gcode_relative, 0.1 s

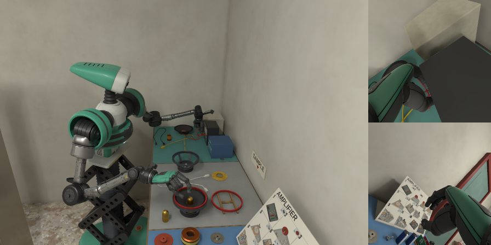R 535 -321 236, 76 -17 -63, 65 7 76, 29, tips 15 25 124, 23 68 125, 6 69 126, -10 40 66, -21 39 59. L 418 651 67, 17 -10 -98, 31 -94 14, 21, tips 15 -29 124, 24 -65 126, 6 -65 125, -10 -41 59, -22 -41 53. Base. Camera 731 -1119 886, -23 89 -38, 97 26 2

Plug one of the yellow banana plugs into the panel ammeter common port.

T1 G91 G1 X0.0 Y0.0 Z0.0 A0.0 B0.0 C0.0 S29.2
T2 G91 G1 X-4.7 Y-2.6 Z8.4 A0.5 B-0.2 C-2.7 S22.4
T2 M100 (ring) 0.0 0.1 2.3
